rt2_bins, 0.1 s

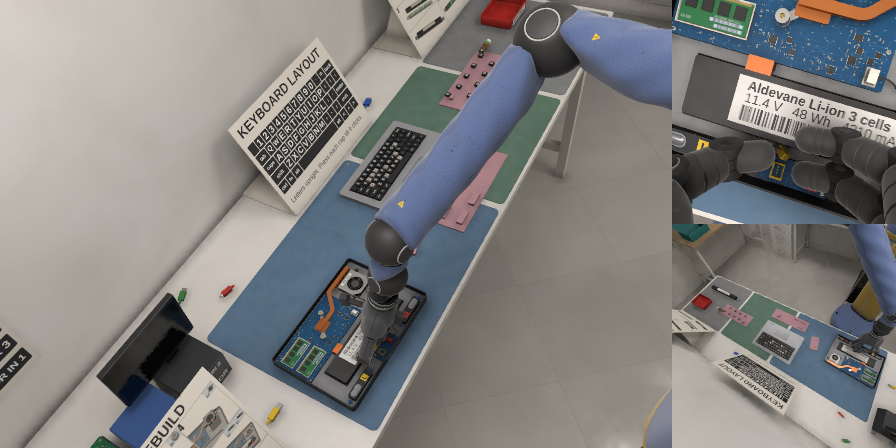R 670 280 33, 12 17 -98, 55 -83 -8, 14, tips 0 -19 159, 15 18 160, -15 17 160. Base. Camera 89 583 1239, 58 -28 -77, -58 -80 -14

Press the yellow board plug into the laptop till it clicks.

0 128 128 126 129 127 129 232 128 128 128 128 128 128 128 128 128 128 128 128
